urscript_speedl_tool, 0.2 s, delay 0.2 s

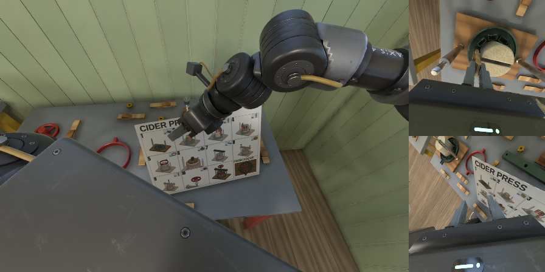R -62 351 262, -63 77 9, 46 28 84, 46. L -744 497 263, -1 100 6, 100 0 7, 11. Base. Camera 683, 0 82 57, 100 0 0

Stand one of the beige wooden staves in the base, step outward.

speedl(in_tool([0.000, 0.000, 0.000, 0.00, 0.00, 0.00]), a=5) # right
rq_move(148) # right
speedl(in_tool([-0.004, -0.002, 0.054, 0.00, 0.00, 0.00]), a=5) # left
rq_move(255) # left
set_base([0.000, 0.000, 0.00])
